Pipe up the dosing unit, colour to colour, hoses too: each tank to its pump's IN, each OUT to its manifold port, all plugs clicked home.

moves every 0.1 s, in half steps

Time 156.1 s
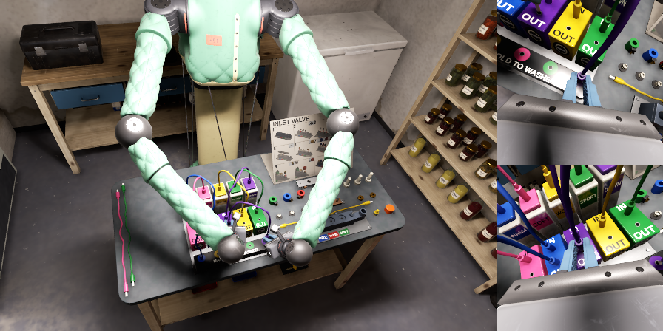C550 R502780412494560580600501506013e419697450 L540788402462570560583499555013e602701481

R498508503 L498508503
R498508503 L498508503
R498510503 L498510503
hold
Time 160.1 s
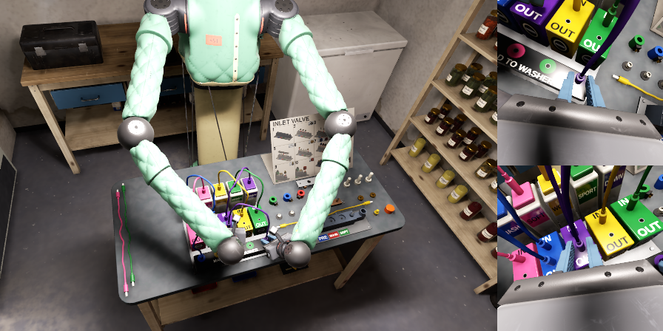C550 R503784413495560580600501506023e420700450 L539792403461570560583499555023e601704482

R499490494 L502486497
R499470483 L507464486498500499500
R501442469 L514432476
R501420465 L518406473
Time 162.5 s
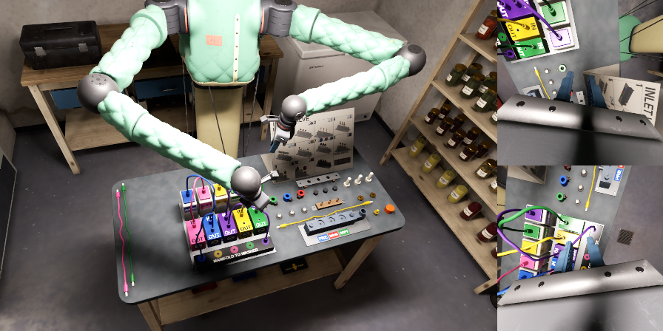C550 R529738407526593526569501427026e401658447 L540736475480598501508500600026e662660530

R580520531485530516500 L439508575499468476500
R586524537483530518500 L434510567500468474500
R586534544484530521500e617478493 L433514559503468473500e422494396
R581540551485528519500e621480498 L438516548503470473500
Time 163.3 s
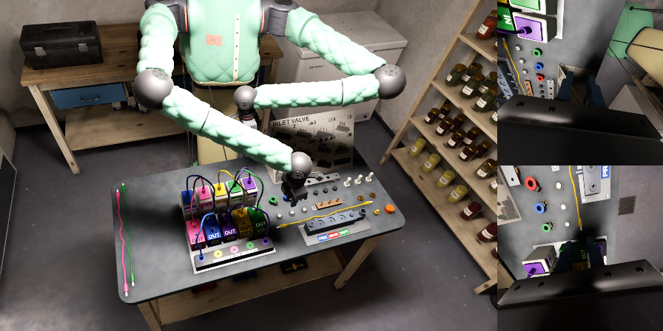C550 R560756424506600503539500408026e442650446 L518745492513599504471500596026e632661494

R517602521494506513500 L481544507504492486500
R505610511496502507500e558574507 L491546503503498492500e478524483
R498608503498500503500 L495546504
R496596502 L496540502
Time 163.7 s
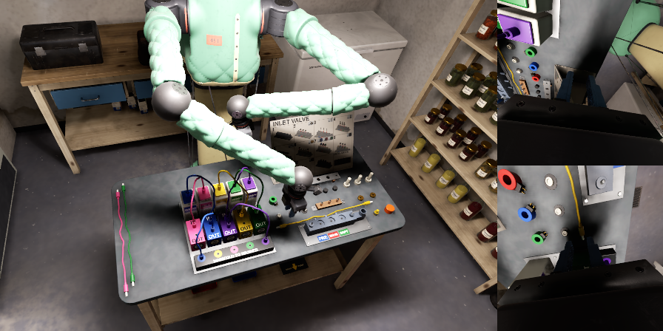C550 R562781426500600500536501407026e453661448 L516755493520598507468500595026e625666488

R496582502 L498534503
R496564502 L497526501
R499542502 L497518501
R499524502 L496510502
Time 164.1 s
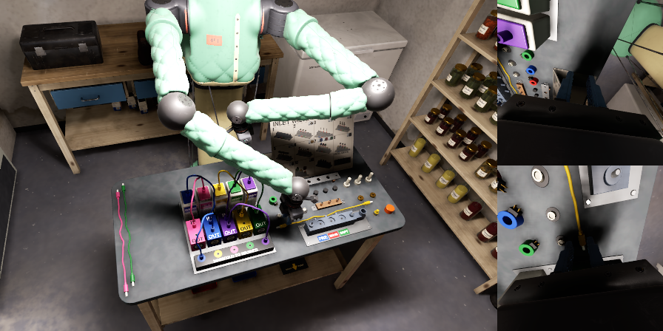C550 R562793426500600500536501407026e456671449 L516761493519598506468500595026e624670488

R499512502 L498504503
hold
R496498502
hold
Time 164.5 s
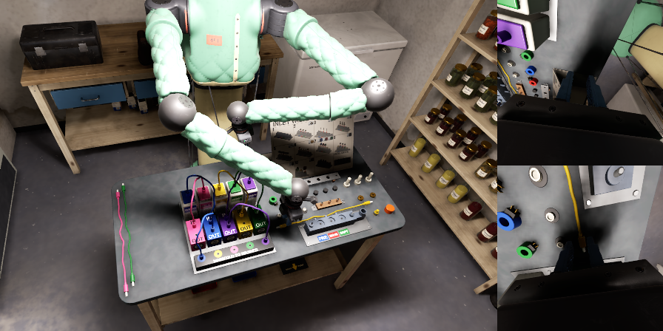C550 R562795426500600500536500407026e456672449 L516761493519598506468500595026e624671488

hold
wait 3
L494498501
L492498502
hold
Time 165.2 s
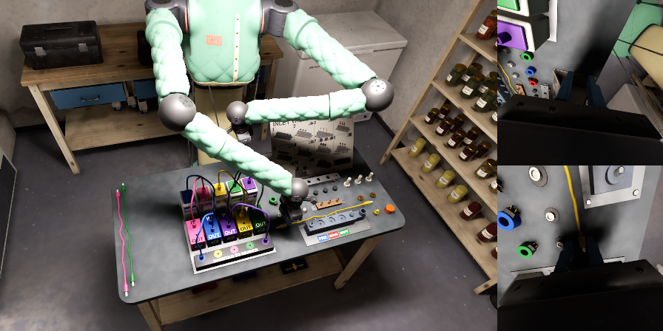C550 R562795426500600500536500407026e456672449 L515761493519598506469500595026e624671488

hold
hold
R499512502500504500500
R500526500500506500500
R499534502
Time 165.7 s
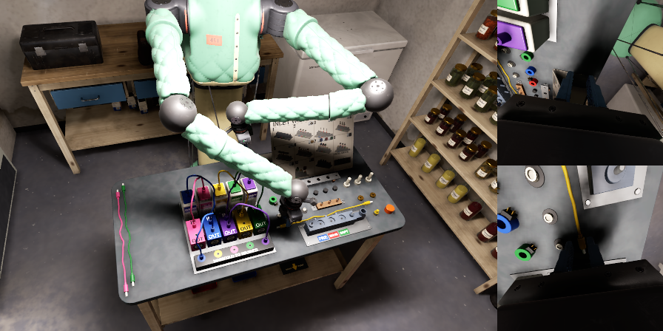C550 R562798426500600500534500406026e457675449 L515761493519598506468500595026e624671488

R497530501498502499500
R496526502
R498520503
R499512504
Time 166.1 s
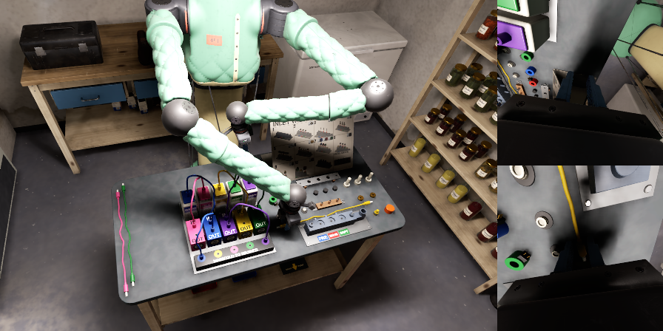C550 R562804426500600500533500406026e458679450 L515761493519598506468500595026e624671488

R499504502
hold
R499498502500500500474
hold
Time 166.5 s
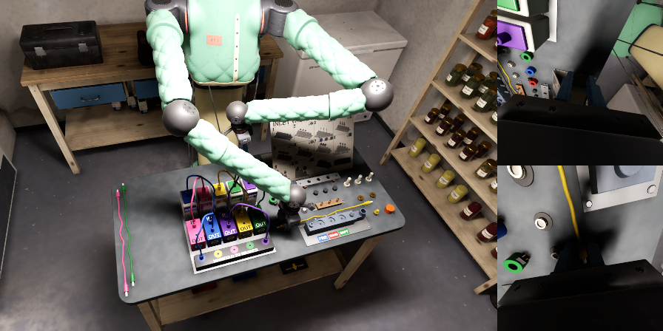C550 R562805426500600500534500406022e458680450 L515761493519598506468500595026e624671488

hold
hold
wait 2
R499474502
R499444502
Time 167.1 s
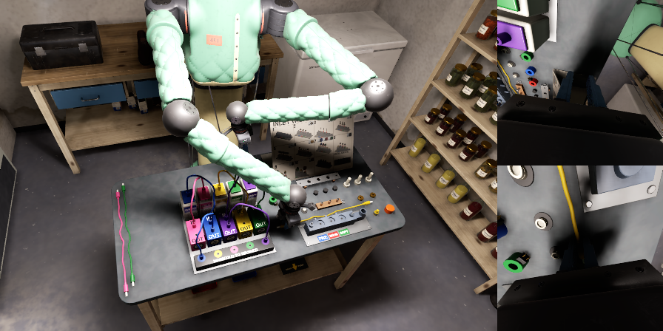C550 R562804426500600500534500406013e458679450 L515761493519598506468500595026e624671488

R501410503e497454493
R501394506
R502382504
R504382505 L498498503
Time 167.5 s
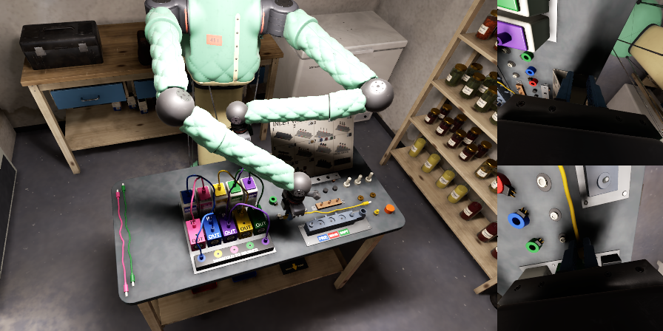C550 R563784426500600500534500406013e455665448 L515761493519598506468500595026e624671488

R506382506
R508384505
R509380504e501444503
R513382506e504448505
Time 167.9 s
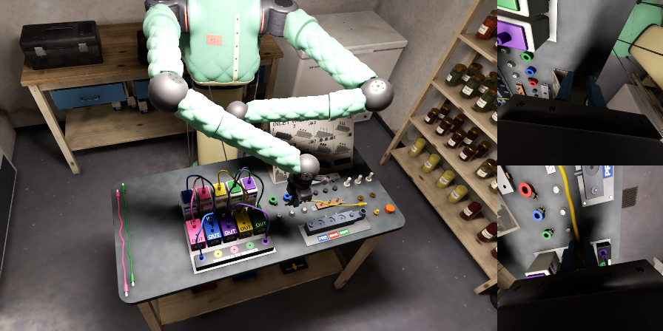C550 R565761427500600500534500406013e452650448 L515761493519598506468500595026e624671488

R516382508e507448507
R517388511
R524382511
R527386513
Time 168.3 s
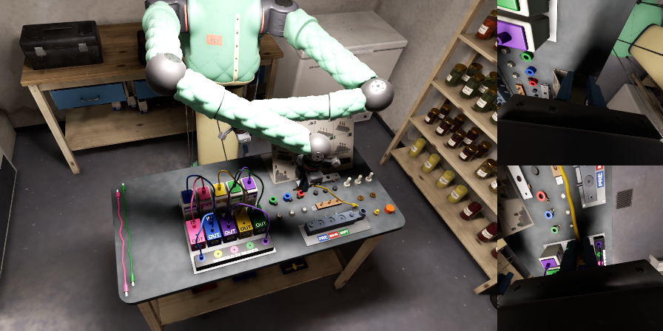C550 R569737428500600500534500406013e452637450 L516761493519598506468500595026e624671488

R535388516
R541392518
R547398519e547470519
R552402522e554468524
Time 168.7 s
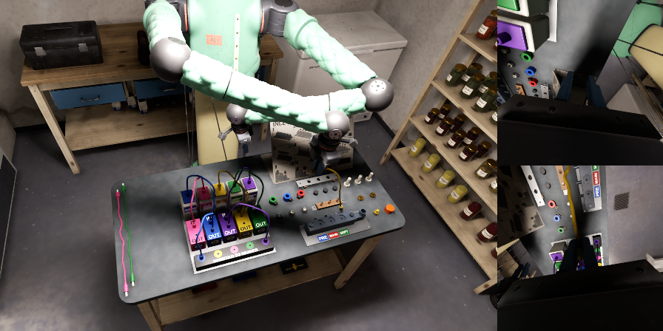C550 R578716431500600500534500406013e457627453 L516761493519598506468500595026e624671488

R552398522e554472524
R546394521
R535388516
R523390513
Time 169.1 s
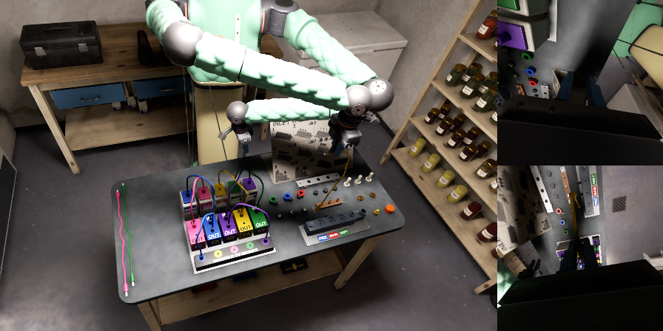C550 R588695435500600500533500406013e464618458 L516761493519598506468500595026e623671488

R515384510
R510384507
R507380504e525464524
R501384506
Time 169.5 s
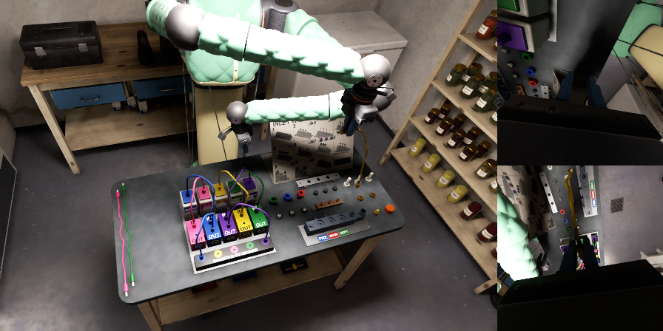C550 R591675436500600500534500406013e466608463 L515761493519598506468500595026e623671488

R492386509
R482386512
R467392521
R450396532
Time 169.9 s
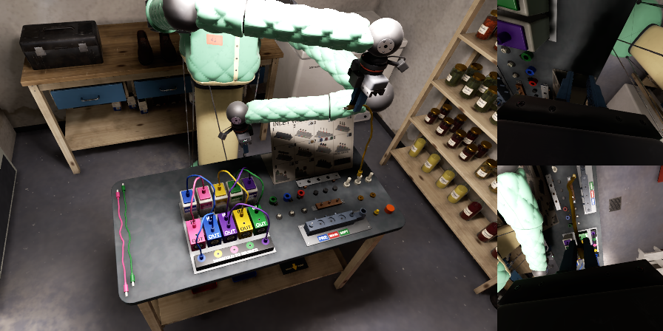C550 R589652438500600500534500406013e464598467 L516761493519598506468500595026e623671488

R434414543e453460510
R425430551
R415444557
R410458560
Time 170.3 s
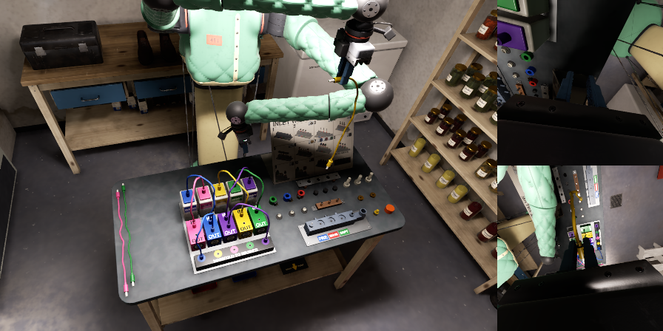C550 R574634448500600499534499406013e449587469 L515761493519598506468500595026e623671488

R405470564
R404478566e416484500
R401486567502502501500e412486502
R402492565e415492502
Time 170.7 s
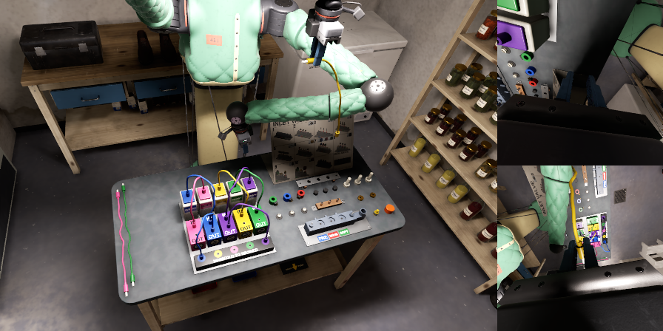C550 R555630460500600499533499406013e428581471 L515761493519598506468500595026e624671488

R402500565e413500501
R399506566e410504503
R399514563e410510503
R399520556e411516501
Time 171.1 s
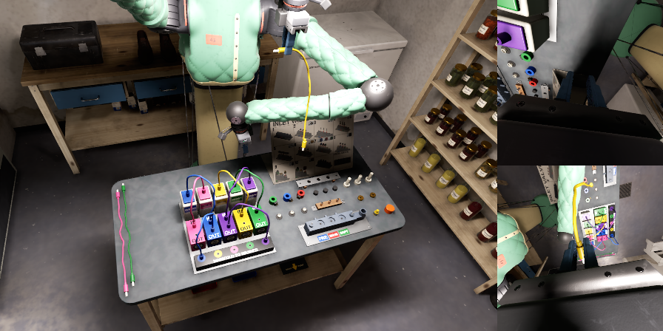C550 R535631473500600499533499406013e409579473 L515761493519598506468500595026e624671488

R399528551e411520501
R400538547e408526502
R402548541e411534501
R404556533e413540501
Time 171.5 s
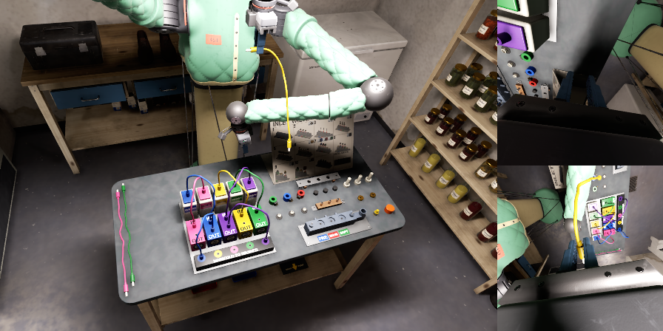C550 R515639482500600500533500406013e390582476 L515761493519598506468500595026e624671488

R409564526
R413572519
R417580513
R425586505500502500500e430558497
